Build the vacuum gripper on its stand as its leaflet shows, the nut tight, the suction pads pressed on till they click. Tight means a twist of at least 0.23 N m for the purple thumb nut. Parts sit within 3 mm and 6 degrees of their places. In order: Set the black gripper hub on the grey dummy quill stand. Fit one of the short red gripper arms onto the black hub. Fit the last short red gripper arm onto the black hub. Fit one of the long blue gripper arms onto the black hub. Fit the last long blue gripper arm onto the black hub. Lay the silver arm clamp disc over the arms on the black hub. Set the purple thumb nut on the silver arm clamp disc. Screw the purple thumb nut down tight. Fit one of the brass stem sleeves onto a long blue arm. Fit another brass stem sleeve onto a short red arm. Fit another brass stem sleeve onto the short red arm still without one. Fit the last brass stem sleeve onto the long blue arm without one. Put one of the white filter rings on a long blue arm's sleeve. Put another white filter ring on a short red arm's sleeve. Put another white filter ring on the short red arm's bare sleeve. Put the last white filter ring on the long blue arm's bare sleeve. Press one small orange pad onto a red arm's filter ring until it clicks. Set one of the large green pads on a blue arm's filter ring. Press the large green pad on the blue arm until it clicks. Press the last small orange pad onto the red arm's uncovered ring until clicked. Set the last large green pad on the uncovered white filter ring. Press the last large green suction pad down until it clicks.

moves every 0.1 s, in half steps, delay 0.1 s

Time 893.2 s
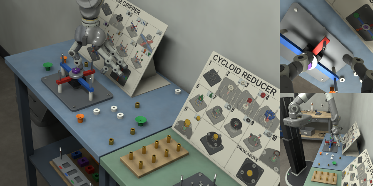C533 R465714617500600500597500476067t500458675i530624657m500549678r470625657e413561617

R493500519t500506484m500487483
R468500513t500507488m500489489
R448500496m500491495
R443500470m500497499
R453500462t500502500m500497500
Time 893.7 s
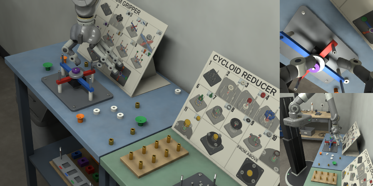C533 R459714620500600500597500476040t500467658i530624657m500530660r470625657e409559618

R473500479t500502501m500498500
R488500497t500494506i500499501m500496499r500499501
Rt500502501i500501500m500499500r500500501
hold
hold
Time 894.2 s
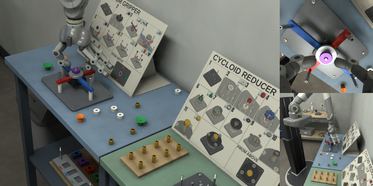C533 R452714615500600500597500476036t500467660i530624657m500526660r470625657e409556614

R501500498500494500500
R500506500500480500500r500501499
R500510500500470500500
R501510498500468500500
R500510500500466500500e515504495
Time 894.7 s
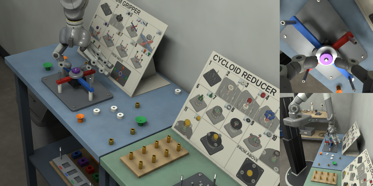C533 R452715615500600500599500489033t500471658i530624658m500527660r470624658e411556613

R500510500500466500500e515504495
R500510500500466500500e517504492
R500510500500468500500
R500508500500472500500
R500504500
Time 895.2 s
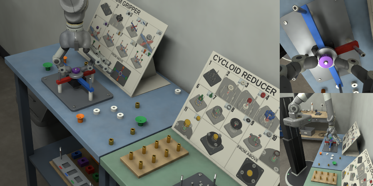C533 R452718615500600500598500522032t500471658i530624658m500527660r470623658e415557611

hold
R500500500500500500500
hold
Rt500505500m500495500
hold
Rm500495500
Rt500498500m500499500
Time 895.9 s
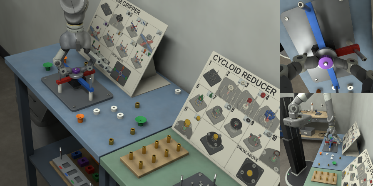C533 R452719615500600500596500528027t500473658i530624658m500524660r470623658e417557611

Rt500504498i500499500m500492496r500499500
Rt500511494i500496503m500482490r500497503
Rt500517491i500493506m500474484r500494505
Ri500494505r500493506
R501498498500504500500t500517492i500495504m500474486r500492506
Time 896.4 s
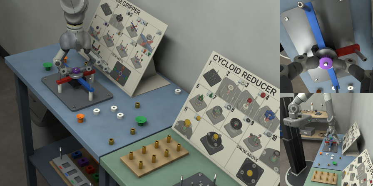C533 R452719615500600500596500528022t500475657i530615665m500520659r470618663e417557611

R501498498502518501500i500495504r500493505
R501498498502530501500i500495503r500495503
R501498498500534500500t500517491
R501498498500534500500
R501498498500534500500
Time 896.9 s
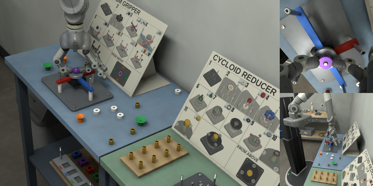C533 R452719615500600500600500506022t500475657i530604673m500520659r470604673e416558612

R501498498500536500500
R500498500500536500500
R500498500500536500500
R500498500500534500500
R500498500500530500500
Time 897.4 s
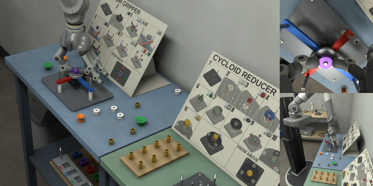C533 R452719615500600500596500473022t500475658i530603674m500520659r470603674e413559615

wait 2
R501498498500502500500
hold
Rt500511495i500503498m500484492r500503498
Rt500502499i500501500m500497499r500501500
Rt500499500m500501500
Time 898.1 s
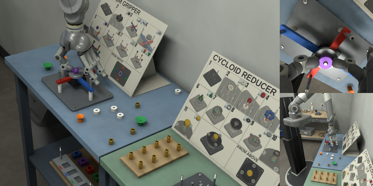C533 R452719615500600500593500464022t500474658i530602674m500520659r470602674e412559616

R500500500t500498500m500502500
Rt500497500m500503500
Rt500497500i500499501r500499501
Rt500497500i500503498m500504500r500503498
Rt500499500i500506496m500503500r500506496
Ri500512491r500512491
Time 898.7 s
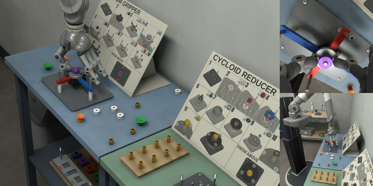C533 R452719615500600500593500463031t500470658i530603673m500525660r470603673e412559616

Rt500501500i500511493r500511492
Ri500516488r500516488
Rr500514489
Ri500507494r500510492
Ri500506495
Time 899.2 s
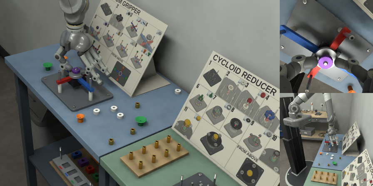C533 R452719615500600500593500463033t500470658i530618663m500527660r470615665e412559616

Rr500505496
R500500500500496500500
R500500500500486500500i500501499r500505496
R500500500500472500500r500505495e506498494
R500498500500460500500r500504496
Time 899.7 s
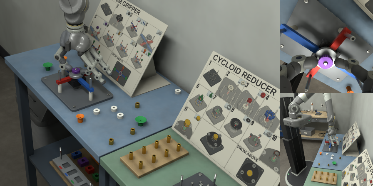C533 R452719615500600500595500468033t500471658i530624658m500527660r470620661e412559616

R500498500500454500500r500504496
R501500498500452500500r500503497
R500500500500454500500
R500500500500460500500
R500500500500468500500r500503497
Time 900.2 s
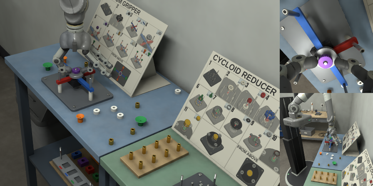C533 R452719615500600500599500510033t500471658i530624657m500527660r470619662e416557612

R500500500500478500500r500503497
R500500500500488500500r500503497
Rr500503497
Rr500504496
hold
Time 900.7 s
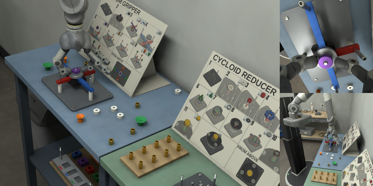C533 R452719615500600500596500529033t500471658i530624657m500527660r470616664e417557610

Rr500506495
Rt500505500m500495500r500509492
hold
Rm500495500
Rt500498500m500495500
Rt500504498i500498502m500492497r500504496
Rt500511494i500495505m500483490r500501499
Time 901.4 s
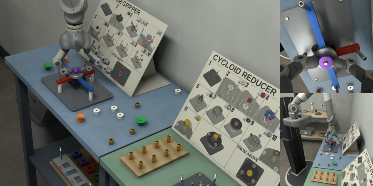C533 R452719615500600500596500528026t500473658i530624657m500523660r470619662e417557610

Rt500518491i500493506m500475484r500497502
Ri500492506r500495504
R501498498500506500500t500517491i500492506m500474485r500495504
R501498498500518500500t500517492i500492506r500497502
R501498498500530500500i500492505r500497502
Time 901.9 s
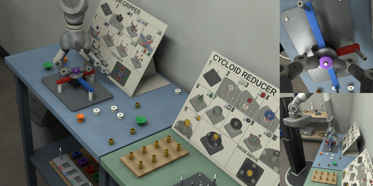C533 R452719615500600500596500526022t500475657i530615665m500520659r470611668e417557610

R501498498500534500500i500492505
R500498500500536500500i500492505r500497502
R500498500500536500500t500517491i500492505e480506521
R500498500500536500500
R500498500500536500500
